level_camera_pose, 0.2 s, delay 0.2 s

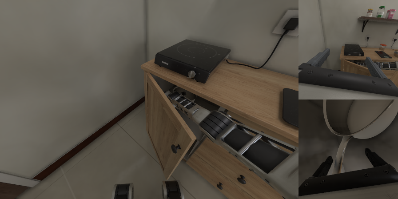R 140 578 568, -2 76 65, 59 53 -60, 101. L -277 -28 196, 69 7 72, 70 16 -70, 110. Camera 658, 0 71 71, 100 0 0
R535644392498576565559553440101 L431493299569507572570516430110

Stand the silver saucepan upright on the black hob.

R537644389510579561574534443097
